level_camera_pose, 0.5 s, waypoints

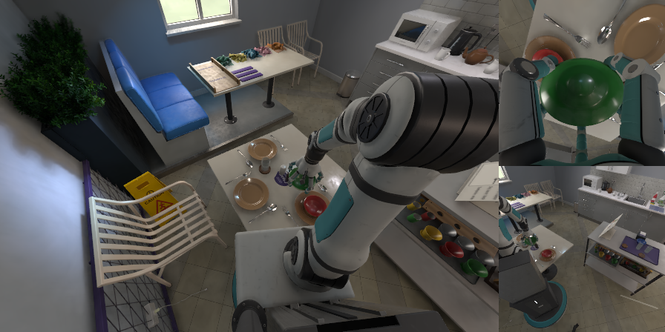R 253 679 417, 0 100 0, -14 0 99, 114, tips 0 -69 147, 62 -21 147, 38 52 147, -38 51 146, -60 -20 147. Base. Head -5 54. Camera 947, 0 81 59, 100 0 0
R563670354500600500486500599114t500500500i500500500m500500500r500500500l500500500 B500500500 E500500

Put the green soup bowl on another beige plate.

R563669354500600500486500599099t499507500i485505499m491489500r510488499l516506499 B481560561
